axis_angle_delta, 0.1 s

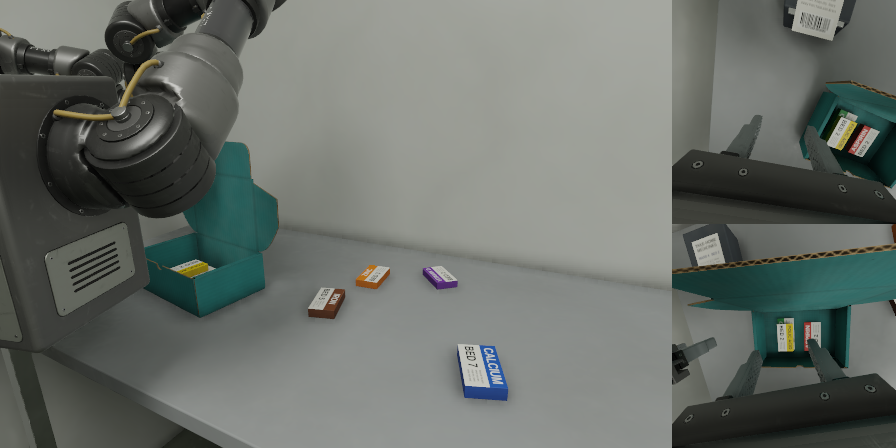R 452 -22 238, 25 0 -97, -26 -96 -7, 63. L 531 151 174, 12 -3 -99, -28 -96 -1, 60. Base. Camera -331 -572 403, 92 26 -29, 26 -96 -4

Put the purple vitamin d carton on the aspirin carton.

right position: 0.0 -2.4 5.6; rotation: 0.23 -0.10 0.97 7.2
left position: 0.0 0.0 0.0
base: 0.0 0.0 0.0
